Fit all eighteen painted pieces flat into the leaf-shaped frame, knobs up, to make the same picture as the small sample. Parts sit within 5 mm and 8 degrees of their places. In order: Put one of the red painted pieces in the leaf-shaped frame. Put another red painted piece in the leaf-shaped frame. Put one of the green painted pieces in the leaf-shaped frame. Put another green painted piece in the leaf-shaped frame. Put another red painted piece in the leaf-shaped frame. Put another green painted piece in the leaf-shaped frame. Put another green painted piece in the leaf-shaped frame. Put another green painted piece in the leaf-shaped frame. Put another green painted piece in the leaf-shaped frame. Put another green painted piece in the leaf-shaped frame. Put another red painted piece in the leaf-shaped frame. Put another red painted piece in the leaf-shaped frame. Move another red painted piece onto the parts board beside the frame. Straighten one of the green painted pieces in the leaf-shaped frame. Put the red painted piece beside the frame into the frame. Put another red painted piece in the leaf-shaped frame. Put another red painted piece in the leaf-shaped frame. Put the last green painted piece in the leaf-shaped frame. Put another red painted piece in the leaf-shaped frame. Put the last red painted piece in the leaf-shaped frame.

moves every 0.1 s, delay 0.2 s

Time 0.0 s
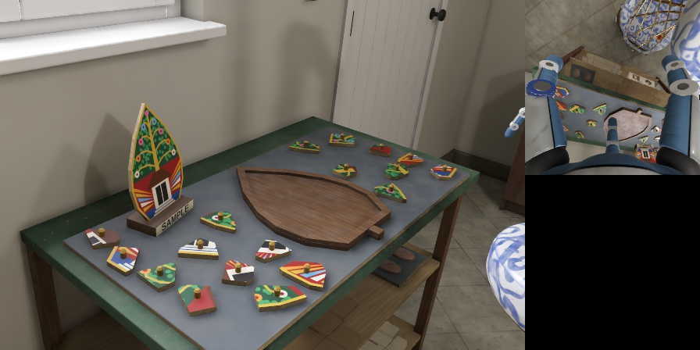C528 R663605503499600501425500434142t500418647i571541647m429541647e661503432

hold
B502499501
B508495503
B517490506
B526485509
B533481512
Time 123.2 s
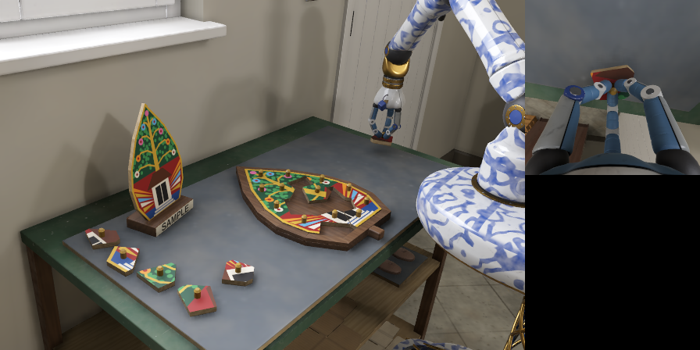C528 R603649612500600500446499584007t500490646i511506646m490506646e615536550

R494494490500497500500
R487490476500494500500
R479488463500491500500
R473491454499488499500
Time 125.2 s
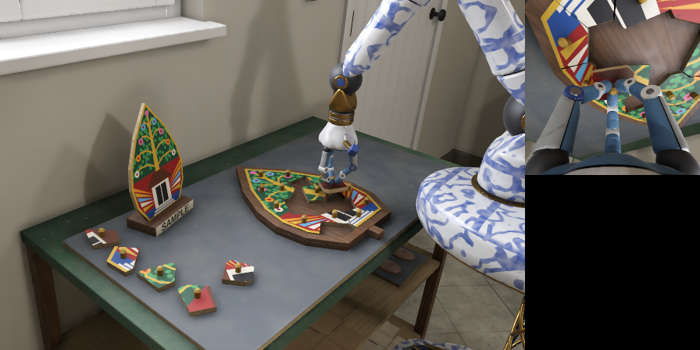C528 R554649529500600501404500527007t500490646i511506646m490506646e596520509

hold
hold
hold
R500500501498500498500i489495494m510494495
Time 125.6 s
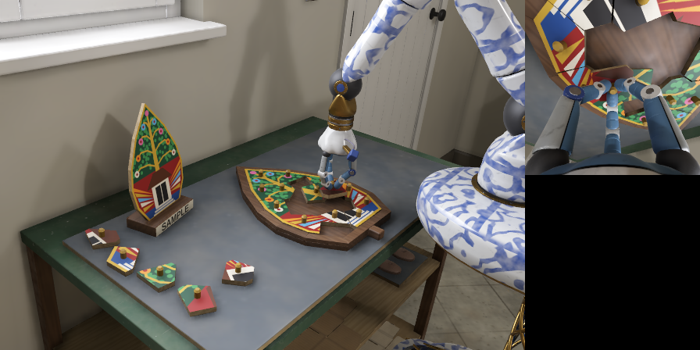C528 R554651529500600500404500527007t500489647i511506646m490505646e594521510

R499500501496501497500
R499501502495502497500
R499503501496502498500
R500507501497501498500
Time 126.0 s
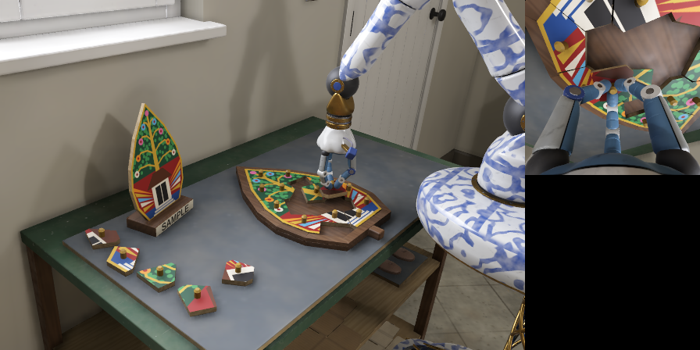C528 R554651529502600497404503528007t500489647i511506646m491505646e594522511

R500509501m508495496
R500510501t500510495m506496497
R500511501m505498498
R498510503t500513494i488499496m504499499
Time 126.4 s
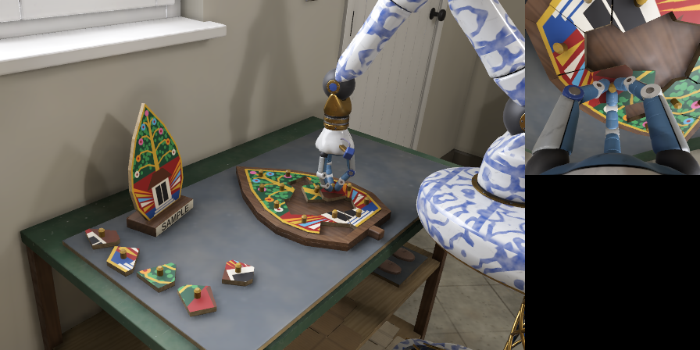C528 R554653529504600493405506529006t500487648i512503646m493503644e593524514

R497510505t500513494i488498496m508498498
hold
R498509504
hold
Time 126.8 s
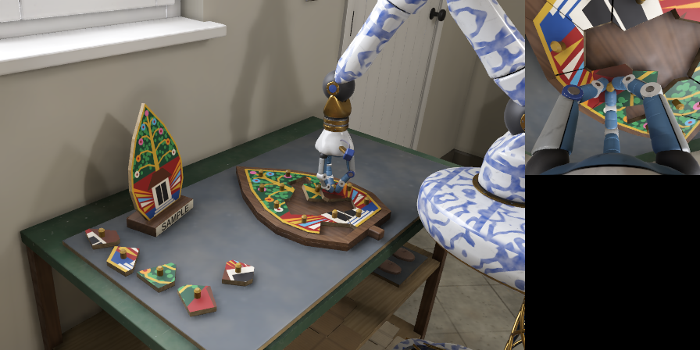C528 R554654530504600493404506529007t500485648i513500644m494500642e592525515

hold
R499504502
R499501502
R499500503
hold
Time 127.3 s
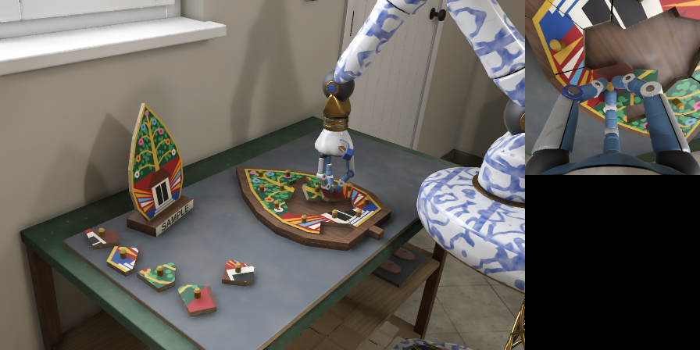C528 R554654530504600493404506529007t500485648i514500644m495500643e592525515

hold
R500502503
R500504503t500512494m505498497
R500506502
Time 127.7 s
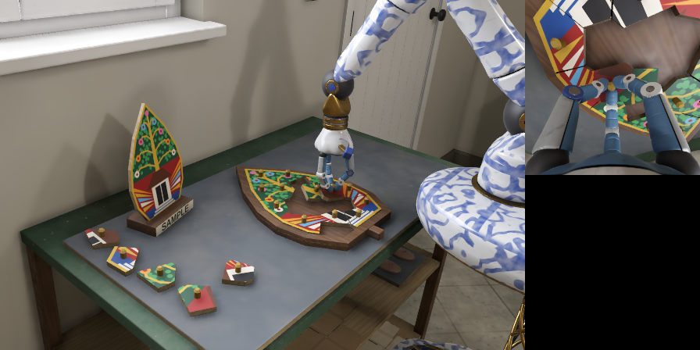C528 R554653531504600493404506529007t500486648i515501645m495501643e592525515

R500508502
R500509502
R500510502
R499509501
hold
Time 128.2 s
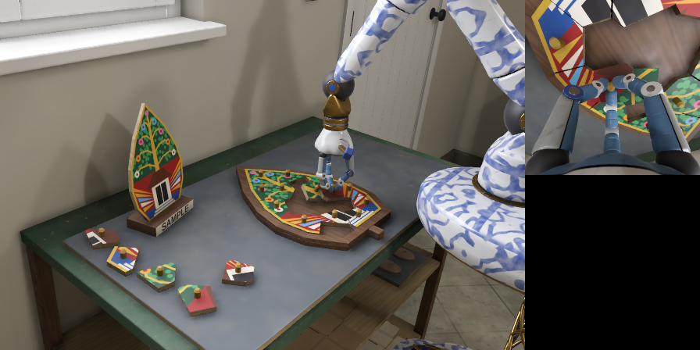C528 R553654531504600493404506529007t500486648i515500644m495501642e592525516

R499509500
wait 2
R500506500
R500503501
R499498501
R499493501502500500500
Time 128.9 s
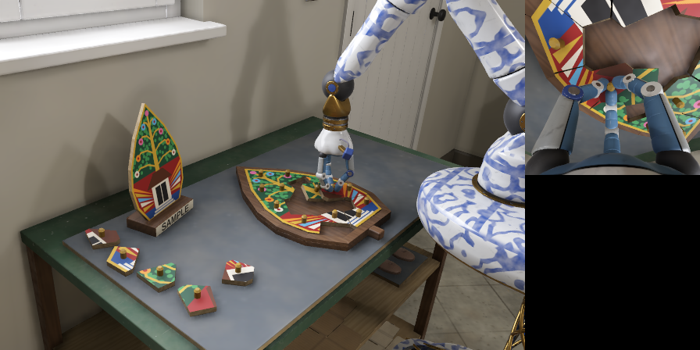C528 R553654531504600493404506529007t500486648i514500644m494501643e592525515

R499493501504500499500
R499496500506499499500t500510495i486495494m507496496
R497498500506499499500
R498499500505499499500i487492493m508496495
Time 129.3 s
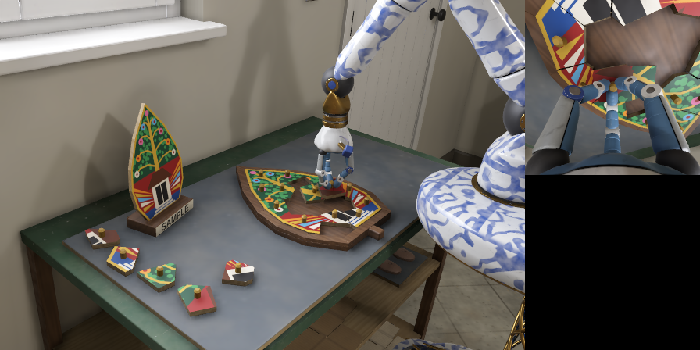C528 R553651531505600497404506529006t500488647i513505647m493503644e593524513

hold
R500500500501500500500
hold
hold
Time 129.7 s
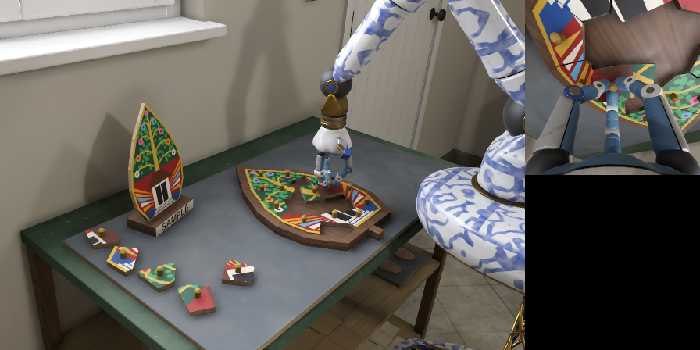C528 R552651531506600502404505528006t500488647i513505647m493503644e591523509

R501500500500498501500t500509496i487491492m509497495
R503500499499496503500
R504501499498495504500
R503502500498495504500
R502505500498496502500
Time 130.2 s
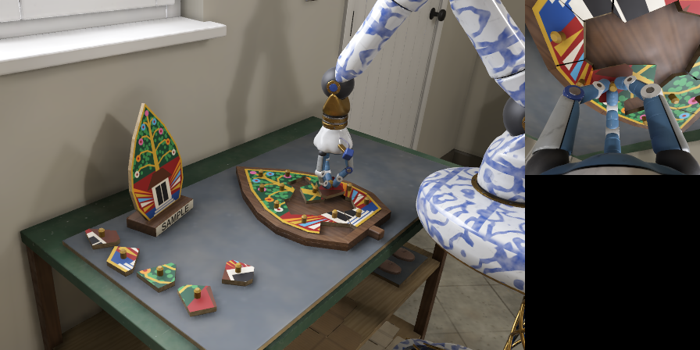C528 R553651531504600502403503525006t500488647i514504647m494503644e592523509

R500508500
R500511500
R500515501t500510495i486496493m506496496
R500516502
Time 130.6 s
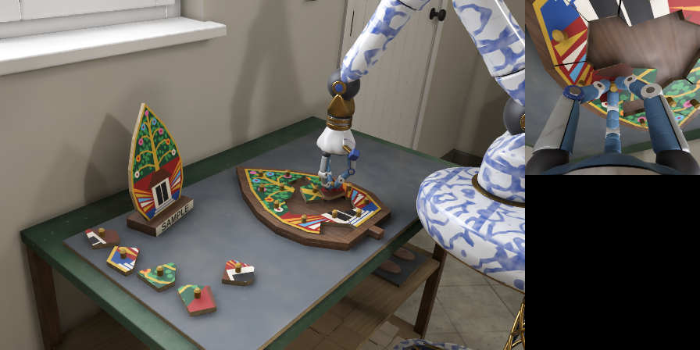C528 R554652531500600500402500520006t500488647i514504647m494504644e594522512

R499516503
hold
R499516503
hold
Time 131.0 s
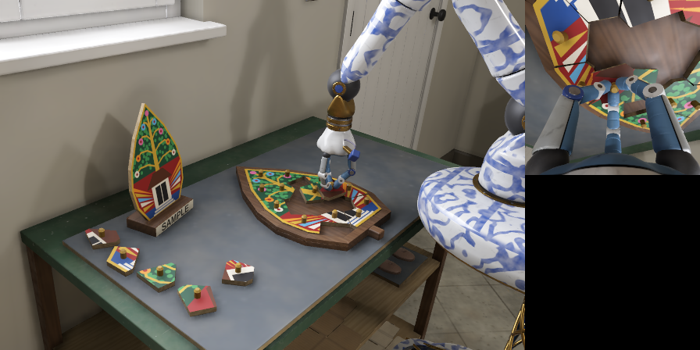C528 R554652531500600500402500520006t500490645i514506646m494505644e593523512

R498501501500500500500
hold
hold
hold
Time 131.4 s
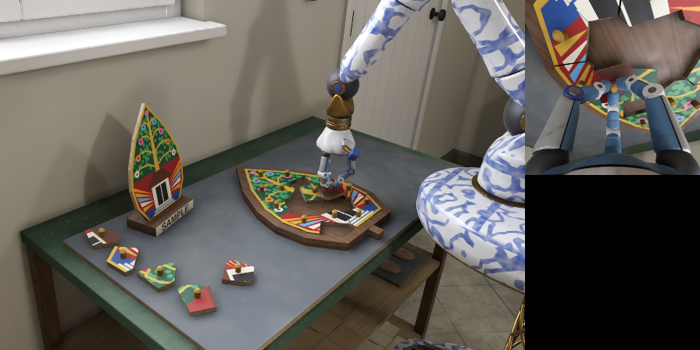C528 R553652531501600499402501520006t500489646i514506646m494505644e594523512

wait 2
R501501501i487494495m507496497
hold
R501501502
R500501503
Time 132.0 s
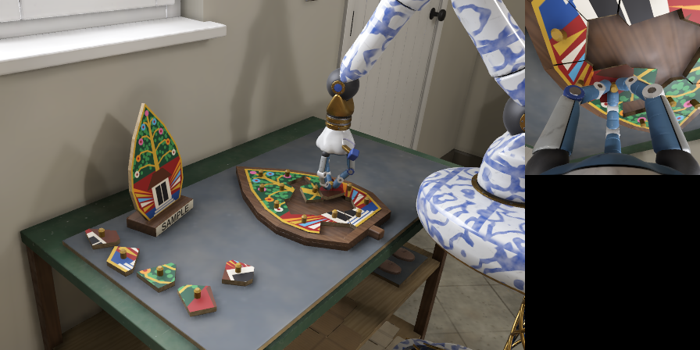C528 R553652531500600500402500520006t500489646i513506646m493505644e594523513

hold
R500502502
R500506502i487493494m507497496
R500509501
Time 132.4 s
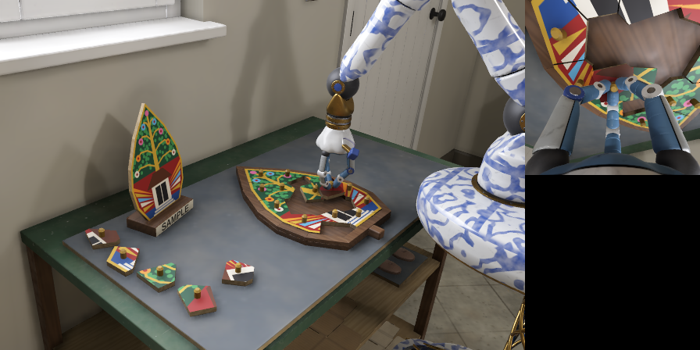C528 R553652532500600499402500520006t500489647i514506647m494504644e594523513

R501513501i486495494m507496496
R501517501
R500513500501500499500
hold
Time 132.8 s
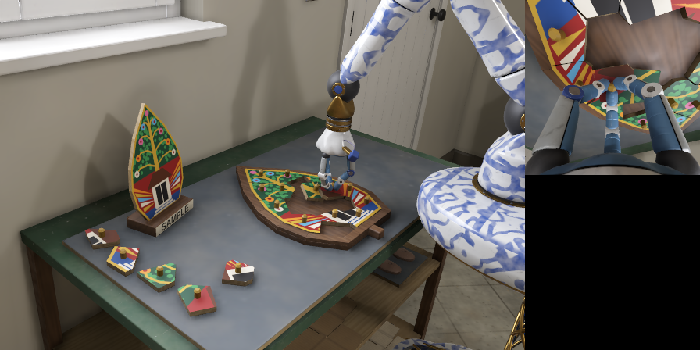C528 R553653532500600499402500520006t500487648i514502644m494502643e593523514

R501512499
hold
R501512499
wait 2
R501509499
R501505499
R500499499
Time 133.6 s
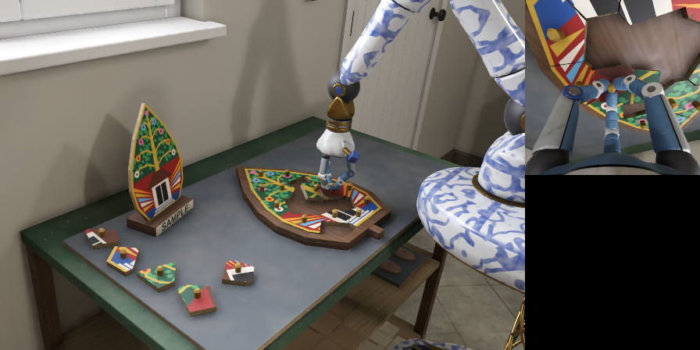C528 R553654532499600500402499520006t500487648i513502644m494502642e593523513

R500494499501502498500
R499493499502506496500
R498496499504509493500t500510495i487494494m508496496
R498499498504508493500
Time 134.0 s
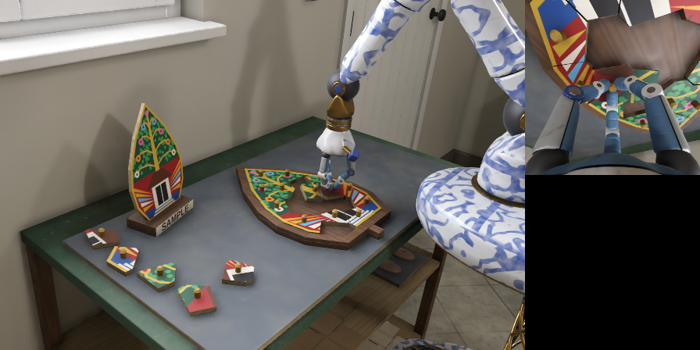C528 R554653532500600500402500520006t500488647i513504645m493503644e594523512

R498500498503506496500t500509496i488492493m509495495
R500500499502503498500
R500500500
hold
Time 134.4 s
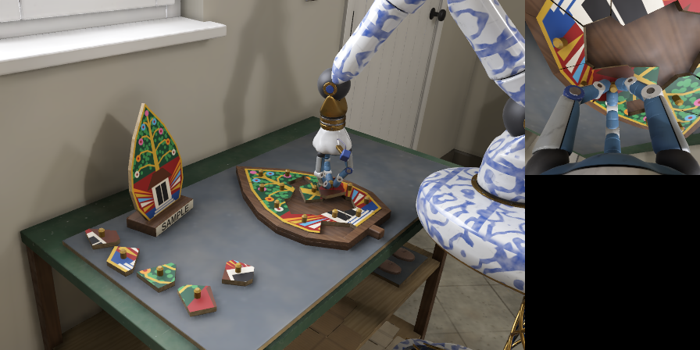C528 R553651531509600504405507532006t500488647i513506646m493504644e590524507

Ri487492492m509497495
hold
R501500500498497502500
R502500500496494505500
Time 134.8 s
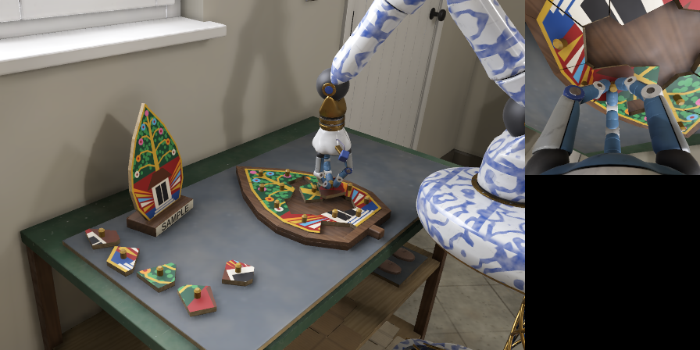C528 R553651531510599505406508532006t500488647i513505646m493503644e589524506

R502501501496493507500t500509496i487491493
R502502501497494506500
R501505500498496504500
R501508500
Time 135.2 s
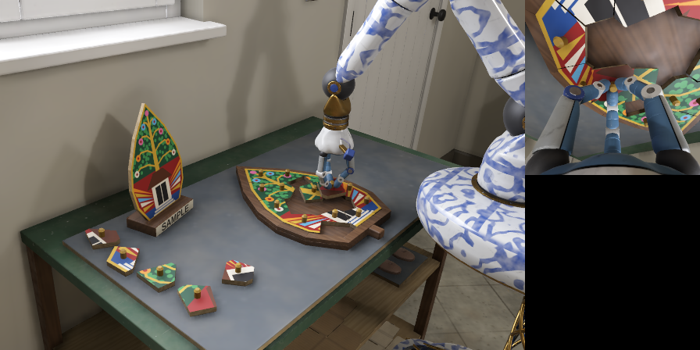C528 R553651531504600501403503526006t500488647i513505646m493504644e592523510

R500510500
R499512500
R498511502t500512493i487498495m507497497
R498510503
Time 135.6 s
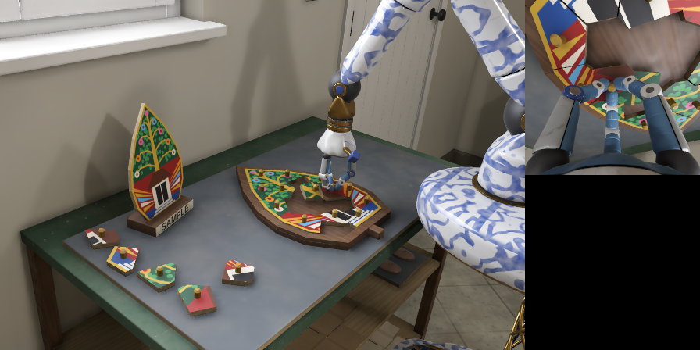C528 R554653531500600500402500522006t500486648i513502645m494503643e593523513

hold
hold
R499509502
hold
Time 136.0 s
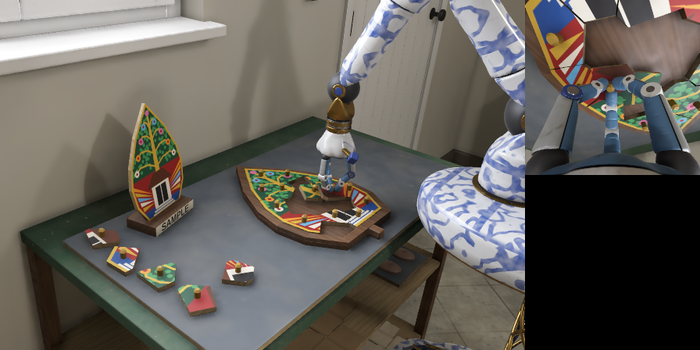C528 R553654531500600500402500522007t500485648i513501644m494502643e592524513

hold
R499507502
R499503502
R499498502
R498493501500502499500
R498492499500505500500
R498495498500507500500t500510496i488493494m509495495
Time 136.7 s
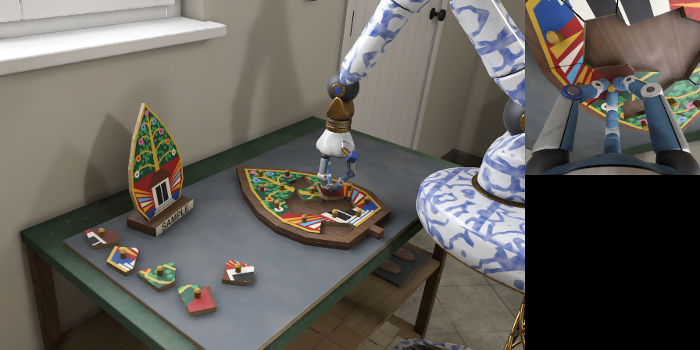C528 R553654532500600500402500522007t500486647i512503645m493503644e593523513

R499498499500505500500
hold
hold
Ri489492493
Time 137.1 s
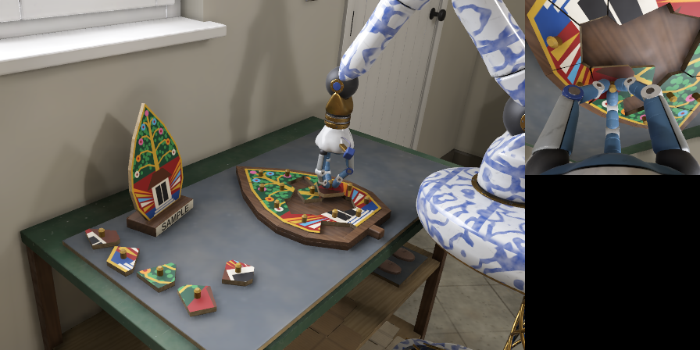C528 R552651531500600499404500529006t500487647i512505646m493504645e594522512

hold
R501500500501498500500
R502500500501496501500
R502501500501495502500
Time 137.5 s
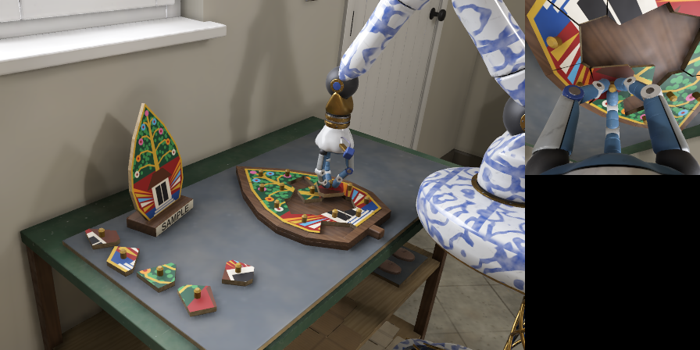C528 R552651531500600499404500529006t500487648i512505646m493504645e594522512

R501502500501495502500i489491493m509496495
R501505500
R501508500
R500509500
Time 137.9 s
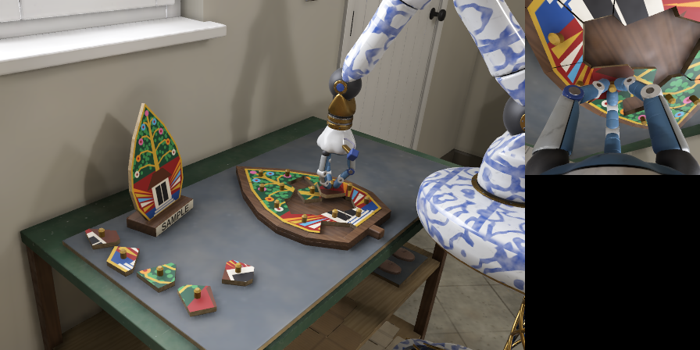C528 R553652531498600501403498523006t500487648i512504646m493504645e594522512

R500509500
R499510502500501500500
R499509503t500513494i488498496m507497497
R499509503500501500500
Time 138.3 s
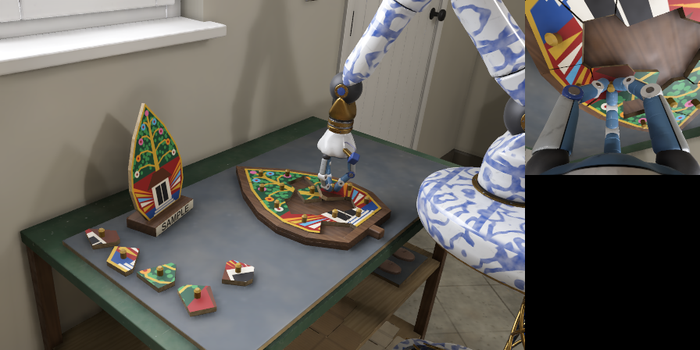C528 R553654531497600501403497522006t500486648i512502644m494502644e593523513

hold
hold
R498503502
R498495502
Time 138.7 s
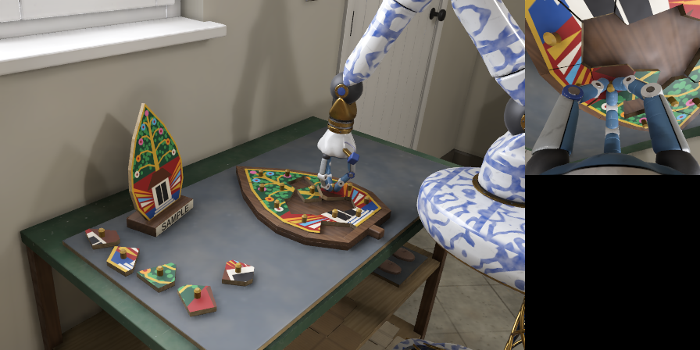C528 R553654532497600501403497523006t500485648i512502644m494502643e593523513

R499482502
R502473503t500511495i488494495m508495495
R511479511
R520491521500500499500t500510495i488492493
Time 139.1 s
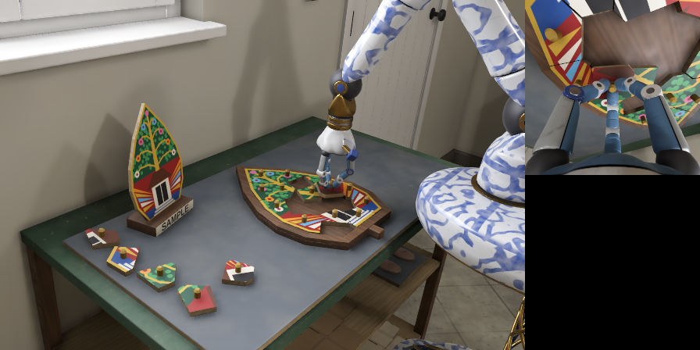C528 R553651532497600501403497524006t500487648i512505646m493504645e596521512

R531497534
R540499542499500498500
R543501545
R540504543500500498500
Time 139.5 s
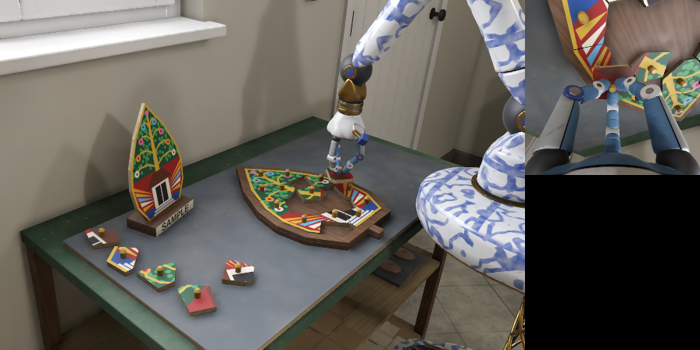C528 R561645541498600501403497523006t500487648i512505646m493504645e603517515

R531513532t500510495i488492493m509495494
R520522520500500499500
R509522510
R503516503
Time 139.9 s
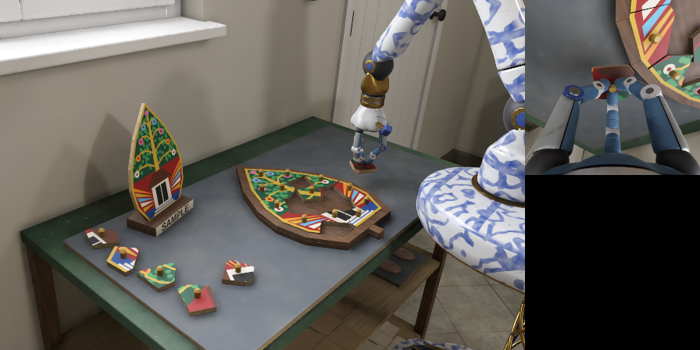C528 R579648558500600500403500523006t500487648i512505646m493504645e610518525

hold
R500502499t500509495i488491492m509496494
hold
hold
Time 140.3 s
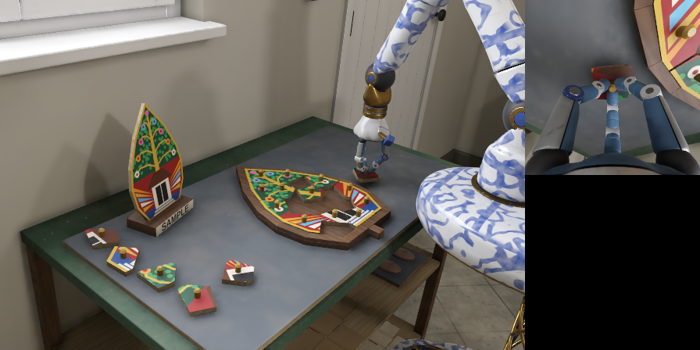C528 R581655561500600500403500523006t500487648i512505646m494504645e608522530

R500501500
R500502500t500510496m508497495
R500504500
R500506500
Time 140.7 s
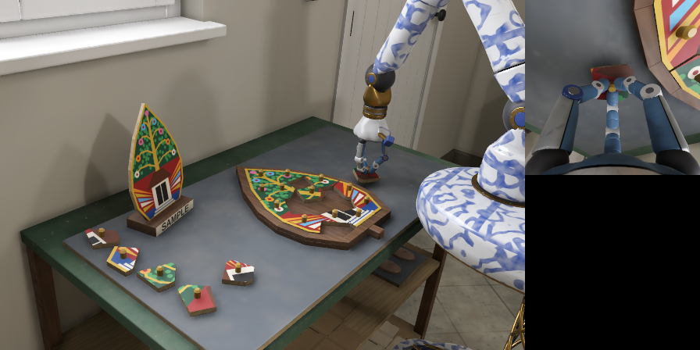C528 R581655560500600500403500523006t500486648i512504646m494504644e607523530

R500508500
R500508500
R500505500
R500503500
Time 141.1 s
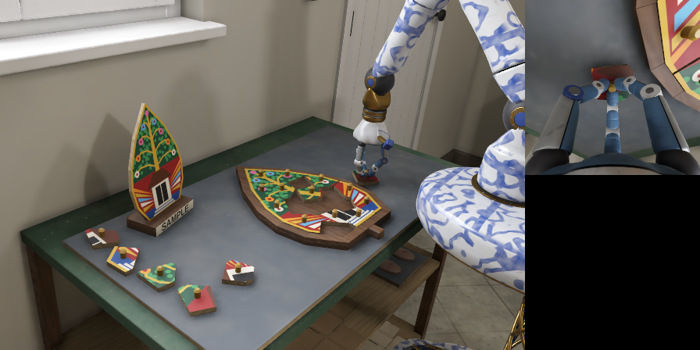C528 R581657560500600500403500523006t500487648i512504646m494504644e606524531

hold
hold
hold
Rt500504498i493495496m505497497
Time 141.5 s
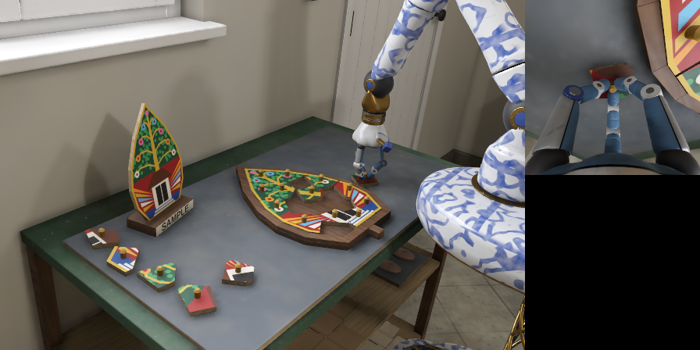C528 R581659561501600500403501523007t500487648i512504646m493505644e605525532

Rt500499500i499500500m501500500
Ri501500500m499500500
Rt500498500i501501500m499501500
Rt500497500i502501499m498501499
Rt500497500i502501499m497501499
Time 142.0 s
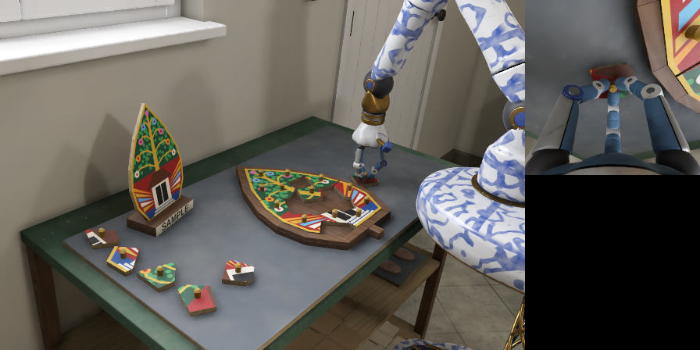C528 R581659561501600500403501523010t500486647i514505647m492506645e605525532

Rt500496501i502501500
Rm499501500
R500497500t500491500i504503500m495503501
R500491500t500490500i503503500m493503502
R500482500t500495499i502503500
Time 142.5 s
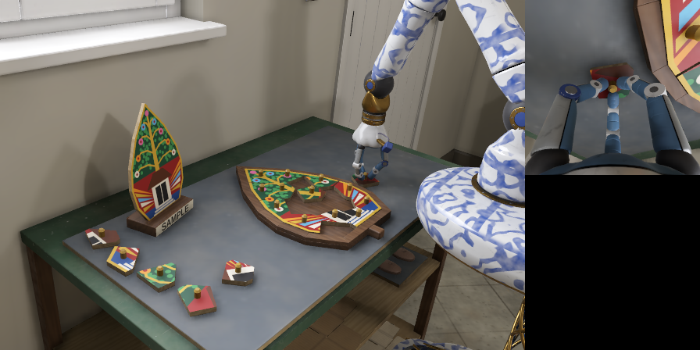C528 R581659561500600500403500523015t500483647i516507646m490507644e605525532

R500471499t500501499m495502501
R494471495m497501501
R486481489t500502500
R474492480
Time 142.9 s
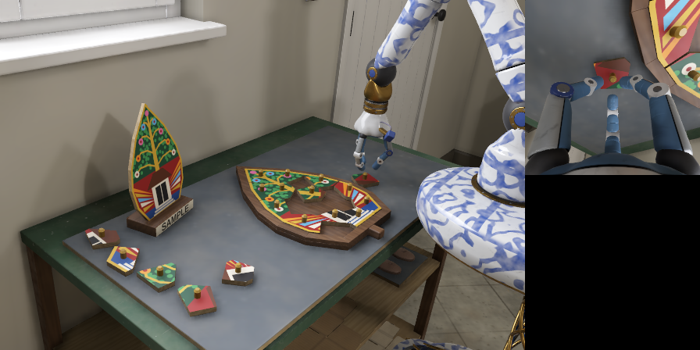C528 R581649560500600500403500524027t500477647i518510646m483510646e609520528

R462497470t500503499i495498498m505497498
R455499463t500502500i498500500m502499500
R452500461t500502499i498499499m503498499
R453501461t500505498i495497498m505497498
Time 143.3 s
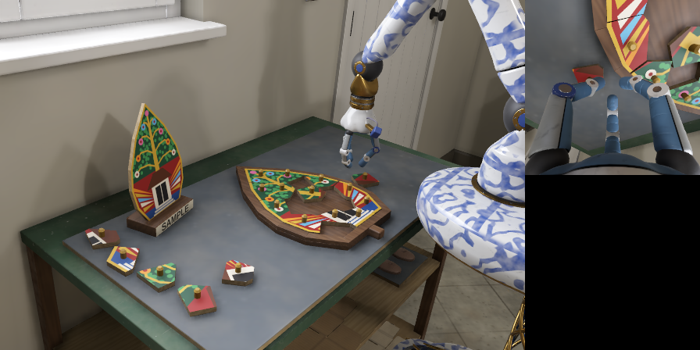C528 R568646550500600500403500523023t500479646i517509646m484510646e606518521

R455501463t500501500i499500500m501500500
R463503470t500503500i497498499m504498499
R475506480t500498502i503502502m496502502
R487507489t500498501
